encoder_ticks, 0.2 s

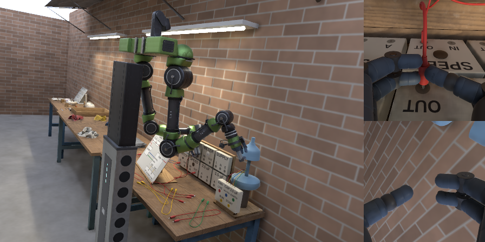R joints 59 -4 140 0 -105 -90, 361 -505 420, 75 1 -66, 47 69 55, 25, tips 0 -22 130, 12 20 131, -12 20 131. L joints -22 8 89 -41 -102 -74, 516 127 180, 14 0 -99, 5 100 1, 3, tips 0 9 125, 12 -11 129, -12 -11 129. Torso joints 822. Base. Camera -661 -1438 808, 54 82 -19, 84 -52 13
2715,2001,3640,2052,858,1019,25,0,-22,130,12,20,131,-12,20,131,1794,2134,3064,1578,892,1203,3,0,9,125,12,-11,129,-12,-11,129,822,0,0,2048

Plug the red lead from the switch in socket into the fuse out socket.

2713,2001,3639,2051,858,1020,25,0,-22,130,12,20,130,-12,20,131,1799,2149,3043,1578,900,1203,1,0,-4,118,12,6,116,-12,6,117,822,0,0,2048
